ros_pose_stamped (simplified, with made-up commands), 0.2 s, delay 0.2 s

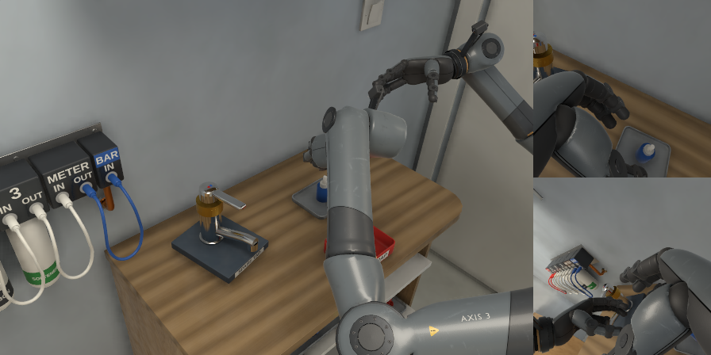R 478 -200 334, 1 96 -27, 100 -3 -9, 96, tips 17 -13 122, 29 106 124, 6 107 125, -18 107 121. L 564 -74 222, 6 -72 -69, -91 -32 26, 56, tips 17 -11 124, 27 -82 125, 6 -83 124, -13 -40 67. Base. Camera 279 728 796, 39 -69 -61, -86 -51 2
right_pose: {position: {x: 0.4783, y: -0.1998, z: 0.3342}, orientation: {x: -0.591, y: -0.533, z: -0.409, w: 0.448}}
right_gripper: {position: 0.0960}
right_thumb: {thumb_x: 0.0168, thumb_y: -0.0127, thumb_z: 0.1219}
right_index: {index_x: 0.0291, index_y: 0.1059, index_z: 0.1235}
right_middle: {middle_x: 0.0056, middle_y: 0.1070, middle_z: 0.1246}
right_ring: {ring_x: -0.0180, ring_y: 0.1068, ring_z: 0.1211}
left_pose: {position: {x: 0.5640, y: -0.0737, z: 0.2215}, orientation: {x: 0.776, y: -0.492, z: 0.237, w: 0.316}}
left_gripper: {position: 0.0556}
left_thumb: {thumb_x: 0.0169, thumb_y: -0.0107, thumb_z: 0.1235}
left_index: {index_x: 0.0268, index_y: -0.0825, index_z: 0.1246}
left_middle: {middle_x: 0.0056, middle_y: -0.0831, middle_z: 0.1244}
left_ring: {ring_x: -0.0131, ring_y: -0.0403, ring_z: 0.0665}
base: {forward: 0.0000, left: 0.0000, turn_left: 0.000}

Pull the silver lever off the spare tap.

right_pose: {position: {x: 0.4782, y: -0.1997, z: 0.3342}, orientation: {x: -0.590, y: -0.533, z: -0.409, w: 0.448}}
left_pose: {position: {x: 0.5876, y: -0.0891, z: 0.2290}, orientation: {x: 0.832, y: -0.461, z: 0.263, w: 0.160}}
left_gripper: {position: 0.0558}
left_thumb: {thumb_x: 0.0171, thumb_y: -0.0109, thumb_z: 0.1235}
left_index: {index_x: 0.0266, index_y: -0.0827, index_z: 0.1247}
left_middle: {middle_x: 0.0056, middle_y: -0.0830, middle_z: 0.1241}
left_ring: {ring_x: -0.0131, ring_y: -0.0403, ring_z: 0.0658}
